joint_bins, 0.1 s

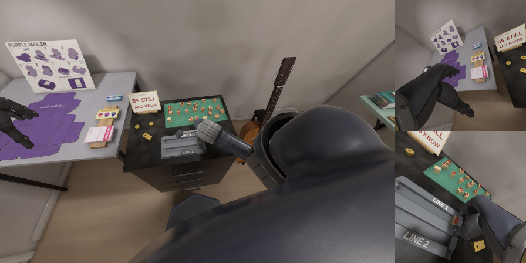R joints 90 29 -114 124 -3 -88 54, 392 -220 870, 0 0 -100, 93 -38 0, 16, tips 15 25 124, 15 69 125, 6 44 69, -10 41 63, -21 39 58. L joints 55 83 -55 102 65 -97 35, 511 264 1141, 0 0 -100, -100 0 0, 96, tips 15 12 123, 21 -106 124, 4 -106 125, -13 -107 122, -28 -104 102. Torso joints 600. Base. Head -31 57. Camera 93 -35 1447, 47 -28 -84, -51 -86 0

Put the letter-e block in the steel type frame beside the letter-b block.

111 126 158 124 137 124 115 44 128 128 128 128 128 128 128 128 129 128 128 129 128 128 128 128 128 128 128 128 128 128 255 128 128 128 128 128 128 128 128 128 128 128 128 128 128 128 128 128 128 128 128 128
